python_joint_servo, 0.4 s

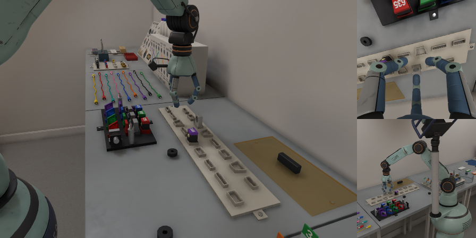R joints -32 32 89 -6 52 -9, 456 288 107, 1 -1 -100, 71 70 0, 44, tips 0 -30 147, 26 15 146, -26 15 146. Torso joints 283. Base. Camera 185 -399 393, 32 84 -43, 94 -35 3
arm.servo_j([-0.560, 0.557, 1.561, -0.099, 0.911, -0.161])
arm.gripper.move(0.044)
arm.move_thumb(0.000, -0.030, 0.147)
arm.move_index(0.026, 0.015, 0.146)
arm.move_middle(-0.026, 0.015, 0.146)
torso.move(0.283)
base.move(0.000, 0.000, 0.000)

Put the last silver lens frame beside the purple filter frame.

arm.servo_j([-0.466, 0.712, 1.318, -0.073, 1.001, -0.445])
arm.gripper.move(0.045)
arm.move_index(0.027, 0.015, 0.146)
arm.move_middle(-0.026, 0.016, 0.146)
